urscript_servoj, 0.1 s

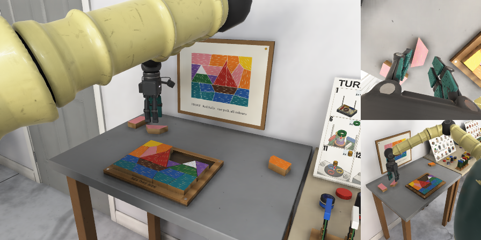R joints 106 22 61 88 -73 -69 -51, 811 -24 74, -1 -1 -100, -94 -34 2, 51. Torso joints 654. Base. Camera 0 -597 455, 81 45 -38, 48 -87 -1
servoj([1.8546, 0.3848, 1.0586, 1.5337, -1.2656, -1.2091, -0.8944])
rq_move(138)
set_torso([0.654])
set_base([0.000, 0.000, 0.0000])

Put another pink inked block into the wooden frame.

servoj([1.8539, 0.3866, 1.0563, 1.5359, -1.2714, -1.2019, -0.8930])
set_base([0.000, 0.000, 0.0002])
